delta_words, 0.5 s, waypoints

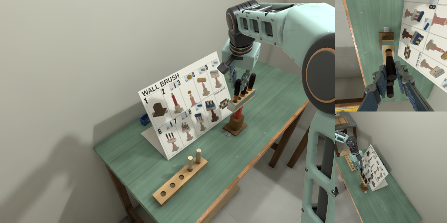R 228 478 636, 18 94 29, -85 0 53, 20. Base. Camera 751, -3 69 73, 100 5 0

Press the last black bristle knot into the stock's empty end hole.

R left 1 down 11 close 10 B500500500
